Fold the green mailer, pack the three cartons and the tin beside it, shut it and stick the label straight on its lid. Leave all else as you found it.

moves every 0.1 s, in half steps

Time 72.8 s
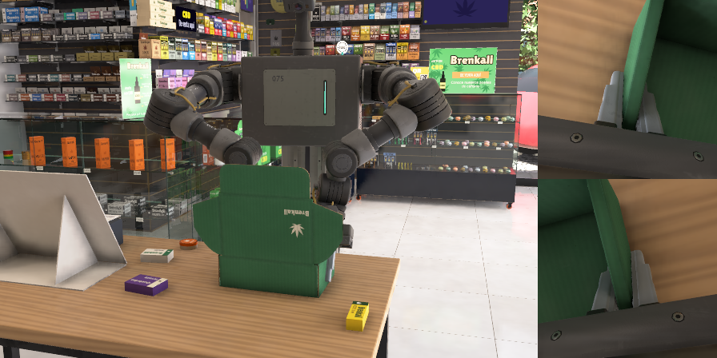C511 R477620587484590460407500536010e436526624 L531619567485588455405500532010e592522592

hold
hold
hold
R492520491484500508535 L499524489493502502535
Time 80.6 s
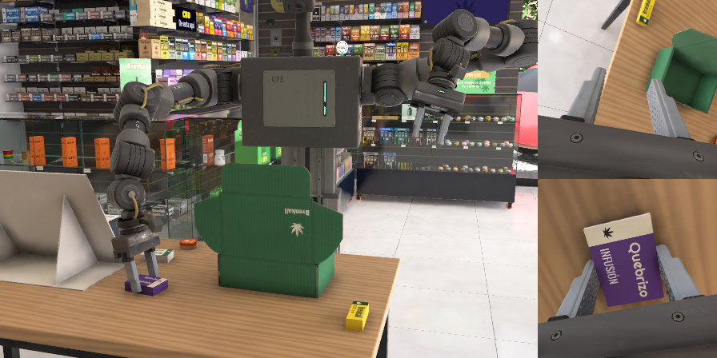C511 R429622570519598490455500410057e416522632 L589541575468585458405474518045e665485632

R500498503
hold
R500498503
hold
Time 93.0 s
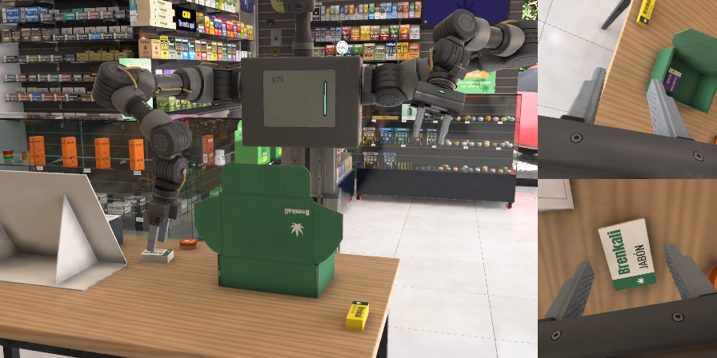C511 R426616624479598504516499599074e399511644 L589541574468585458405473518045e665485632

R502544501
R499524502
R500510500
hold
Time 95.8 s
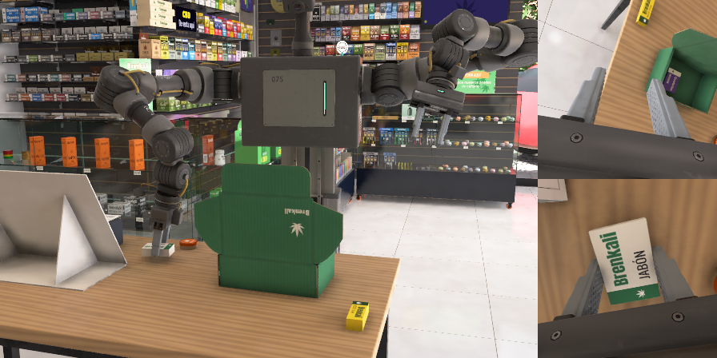C511 R429616623479598503511499599050e402510642 L589541575468585458405474518045e665485632

R603412446508442503500e589434437
R613424438506430505500e602442437
R623436433505424504500e611448442
R623446433503424502500e608456452
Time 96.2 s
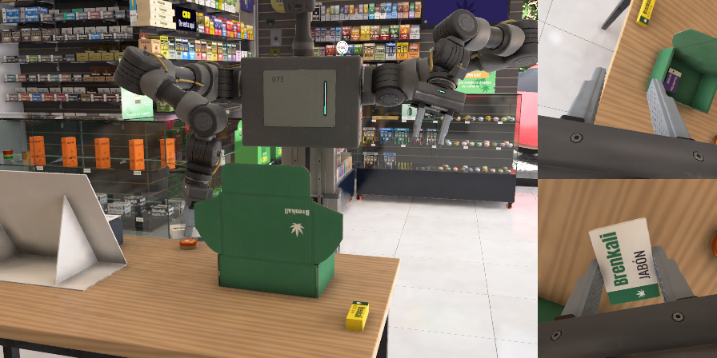C511 R450601611476597497467495594050e420499630 L589541574468585458405473518045e665485632

R627456431500424500500e603464461
R629466431498424496500e594476469
R632480430498424493500e588490474
R630494434498426493500e582498480
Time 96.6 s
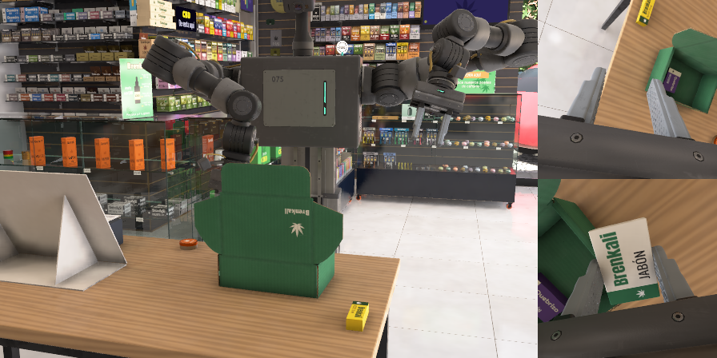C511 R476594597482597486424495565050e440493623 L589540575468585458405474518045e665484632

R623516439498436493500
R604540447498452493500
R566568467499472494500
R523588487
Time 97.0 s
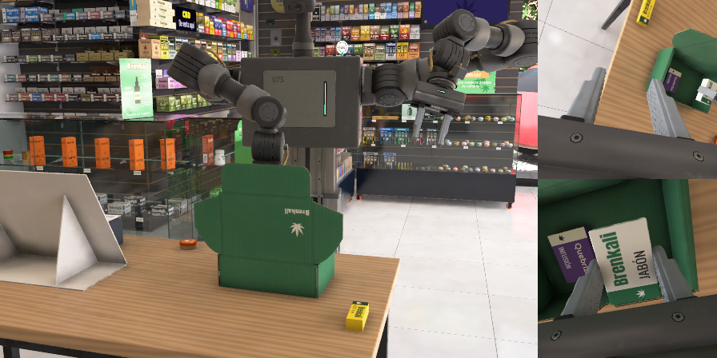C511 R497600587492598481406499535050e455499620 L589541575468585458405473518045e665485632

R500596500
R493590502
R496570502
R497550500e507530501
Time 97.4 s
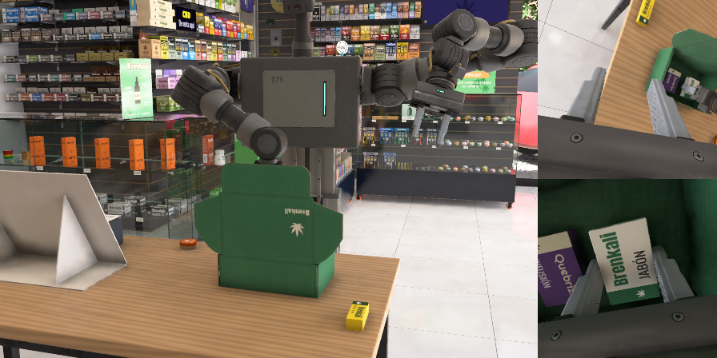C511 R497618587493598481406500534050e456513619 L589541575468585458405474518045e665485632

R500524500e504512501
R500508500
hold
hold
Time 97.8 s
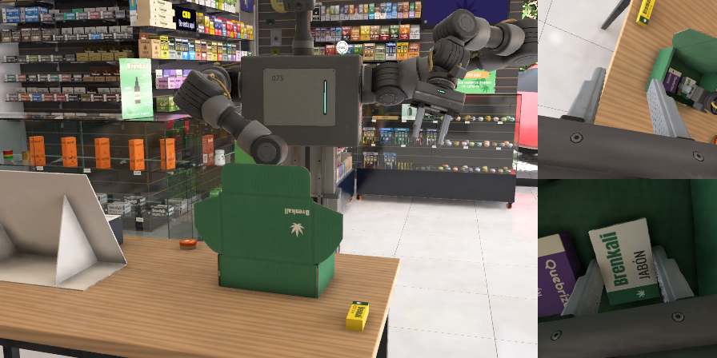C511 R497621587493598481406500534050e457515619 L589541575468585458405473518045e665484632

hold
R500498500500500500513
hold
hold
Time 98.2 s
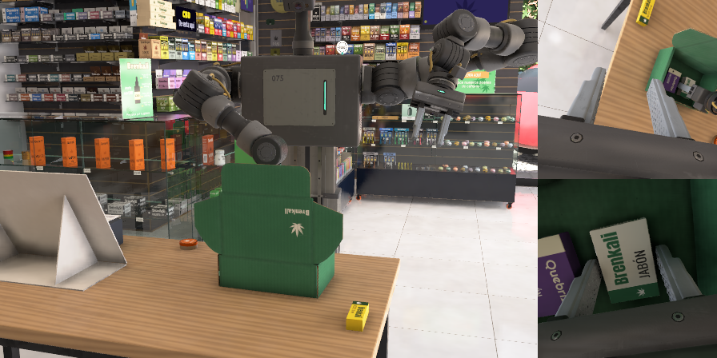C511 R497621587493598481406500534063e457515619 L589541575468585458405474518045e665484632

R499500502
R499478502
R500440500
R500406500
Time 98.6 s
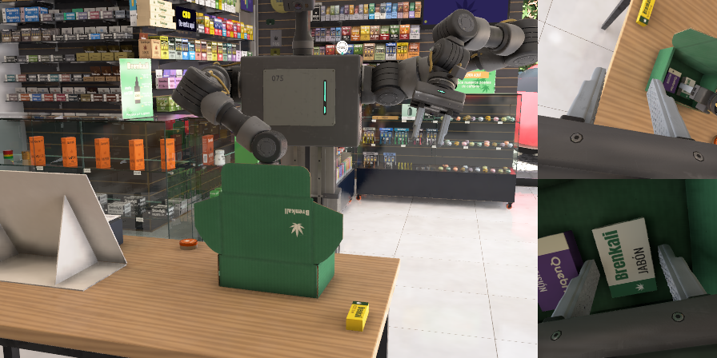C511 R496616587493598481406500534063e456511619 L589541574468585458405474518045e665484632

R502392501
R487408513500490500513
R466436537498474499500e441434518
R450466555497454498500
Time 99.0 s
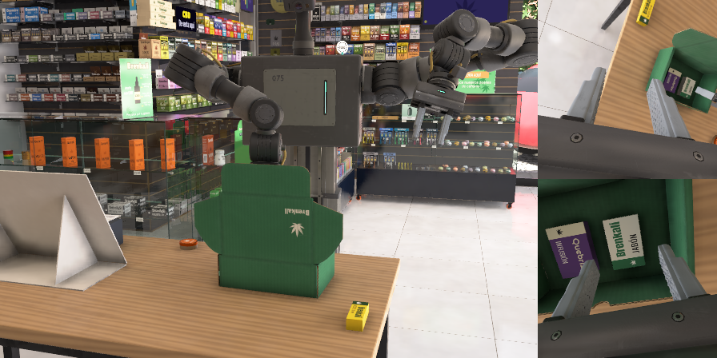C511 R495599588494598480405500530063e450497621 L589541575468585458405473518045e665484632

R448482558497440498500
R452490556496432495500
R453494557496430495500
R452496559495430496500
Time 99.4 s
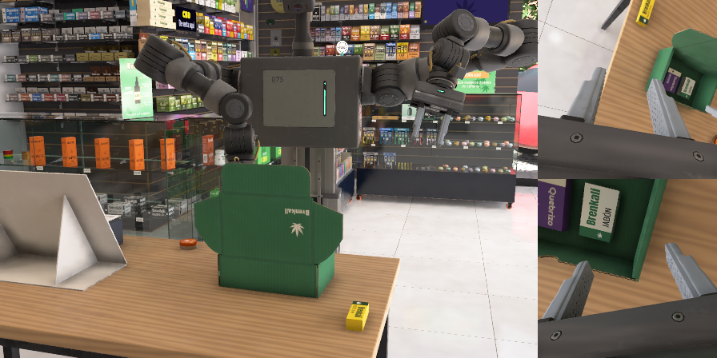C511 R485596600505597477401503490076e430493627 L589540575468585458405474518045e665485632

R452496559495430496500
R450498565495428496500e399504556
R447500565495428496500e398506563
R446502570496428495500
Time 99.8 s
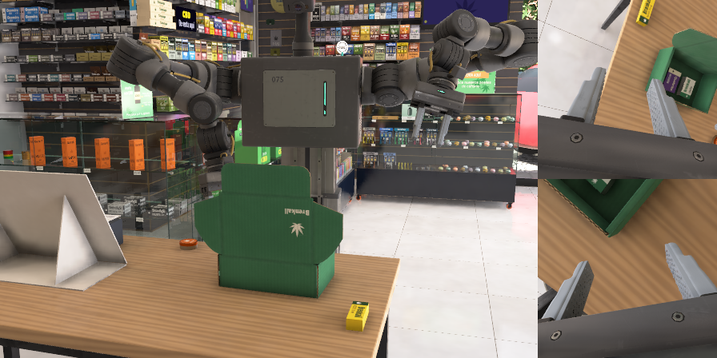C511 R474595613520596479420503440076e411493637 L589541575468585458405473518045e665485632

R444504573495430494500e391538585
R441506576495430494500e395542593
R437510578495428494500e408536596
R434510583493428492500e416532605
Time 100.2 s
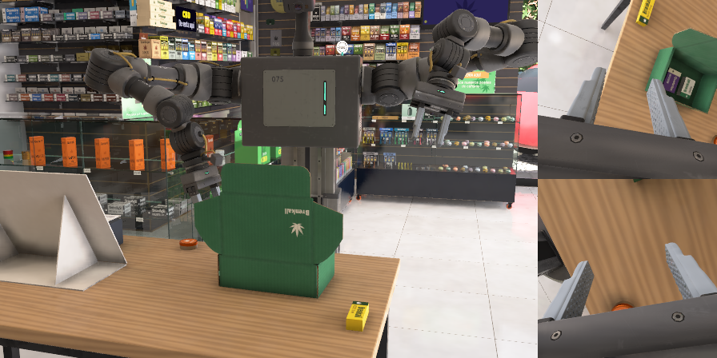C511 R464596626530594487452503412076e390500655 L589541575468585458405473518045e665485632

R431514586495430491500e426540609
R426518589495434491500
R423526590496444492500e447538611
R436524569496460495500e464534589
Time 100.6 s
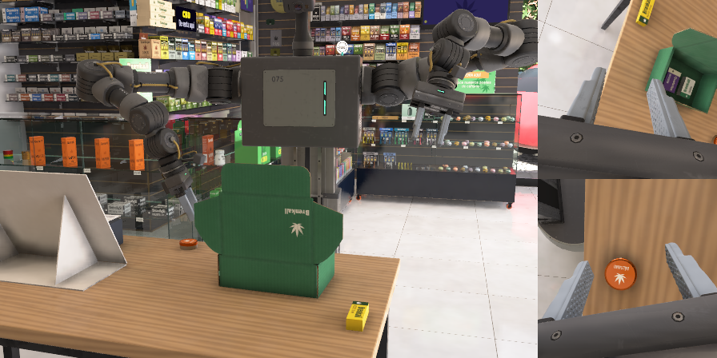C511 R449600645540592501500501400076e377507677 L589541575468585458405473518045e665485632

R465516539
hold
R501502498
hold
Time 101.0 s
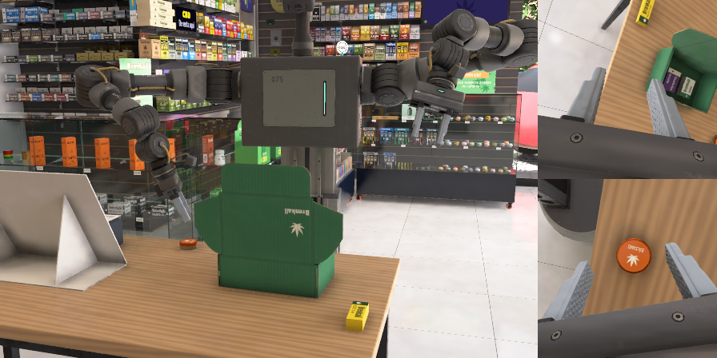C511 R444602650541591504509500400076e374510684 L589540575468585458405474518045e665485632

R498504499
R498534499500498500500
R498566496
R500582497
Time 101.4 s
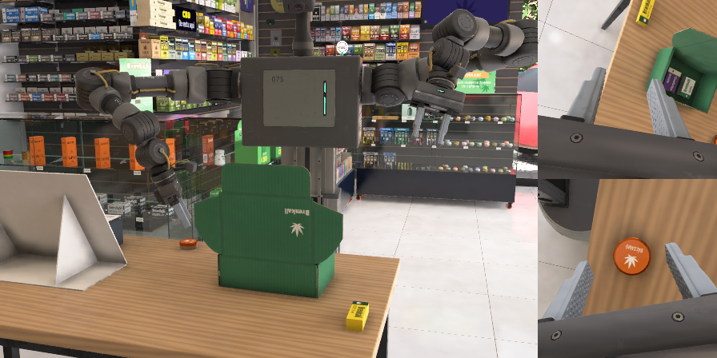C511 R444608650540591504510500401076e375513681 L589540575468585458405474518045e665485632

R500576497
R501560498
R500542500
R499522502
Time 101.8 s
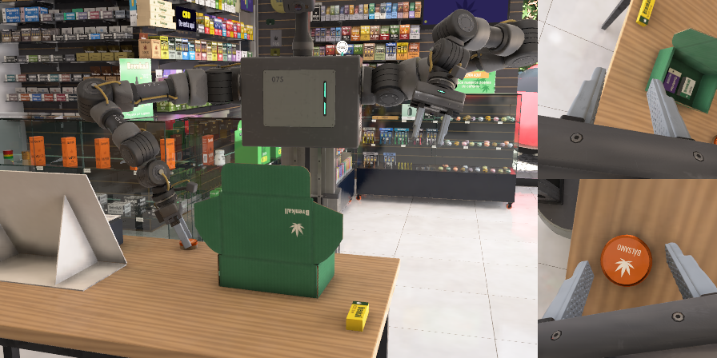C511 R444620649540591505510500401076e377521678 L589541575468585458405474518045e665485632

R500508500
hold
R500500500500500500472
hold
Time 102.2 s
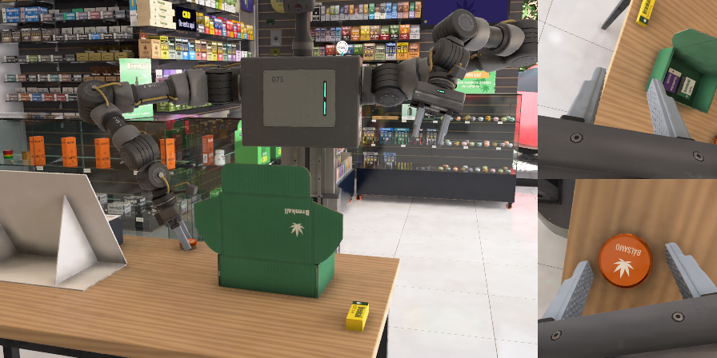C511 R444622649540591504510500401075e377521678 L589541575468585458405474518045e665485632

hold
hold
hold
hold
R500484500500500500496
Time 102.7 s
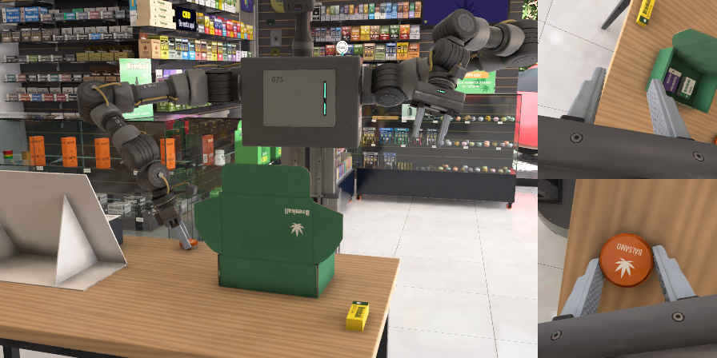C511 R444622650540591504510500401051e377521678 L589541575468585458405474518045e665485632

R505468494500504500500
R524446468499518502500e504472485
R545436441500536503500e515468461
R559436424501554506500e526470440
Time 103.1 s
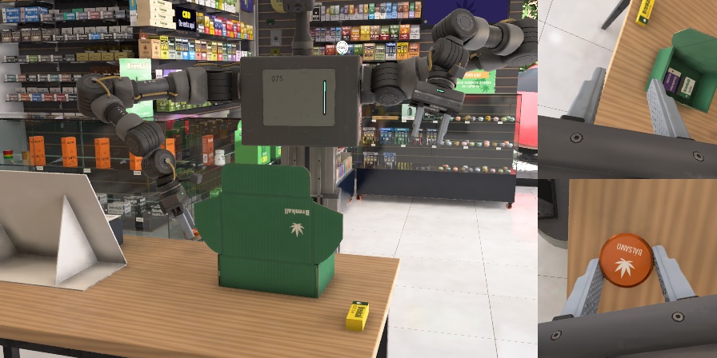C511 R448613644540592499498500400051e377517675 L589540575468585458405474518045e665484632

R563446415501564506500e531474430
R560454415500570503500e543476425
R559454414500572503500
R558458421500574503500
